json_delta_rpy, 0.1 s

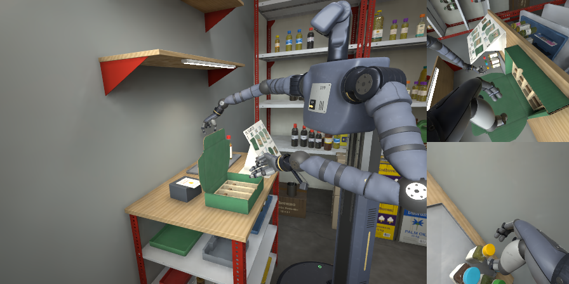R 474 -714 204, 0 0 -100, 96 -27 0, 46, tips 15 16 124, 24 77 125, 6 77 125, -10 40 66, -21 39 59. L 398 -1 164, 83 -35 -43, 39 92 0, 36, tips 15 -21 124, 23 -72 125, 6 -72 125, -10 -41 66, -21 -39 60. Base. Camera 685 857 536, -14 -96 -25, -99 16 -5

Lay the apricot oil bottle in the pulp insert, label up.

{"right": {"position": {"x": -0.4, "y": 0.1, "z": -4.6}, "grip": 0.47, "thumb": {"thumb_x": 0.0, "thumb_y": 2.0, "thumb_z": 0.0}, "index": {"index_x": -0.9, "index_y": -1.2, "index_z": -0.6}, "middle": {"middle_x": 0.0, "middle_y": -2.0, "middle_z": 0.0}}, "left": {"position": {"x": -0.6, "y": 0.8, "z": -1.3}}}
